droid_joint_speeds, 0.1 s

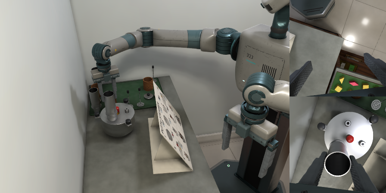R joints 83 60 -74 84 -95 100 127, 635 -491 261, 0 0 -100, -97 23 0, 54. L joints 114 47 -96 109 -71 96 -118, 548 251 398, 0 0 -100, 0 100 0, 128. Torso joints 753. Base. Camera 1094 558 1050, -44 -69 -58, -82 57 -5

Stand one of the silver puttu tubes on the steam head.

[-0.04, 0.00, -0.01, 0.00, -0.01, -0.04, -0.01, 0.65, 0.00, 0.00, 0.00, 0.00, 0.00, 0.00, 0.00, 0.00, 0.000, 0.000, 0.000, 0.00]
